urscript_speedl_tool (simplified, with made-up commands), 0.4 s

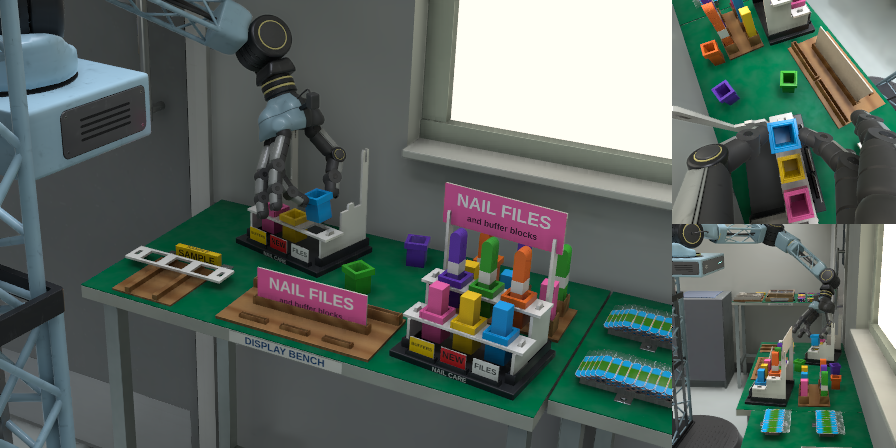R -20 691 1692, 35 82 -45, -83 6 -55, 37, tips 0 -31 176, 30 96 176, 0 29 178, -30 95 176. Camera 1605, 1 41 91, 100 -2 0

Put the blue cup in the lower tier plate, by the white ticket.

speedl(in_tool([-0.005, 0.001, 0.008, 0.01, 0.00, -0.01]), a=5)
rq_move(218)
set_thumb([0.000, 0.000, 0.000])
set_index([0.000, 0.000, 0.000])
set_middle([0.000, 0.000, 0.000])
set_ring([0.000, 0.000, 0.000])
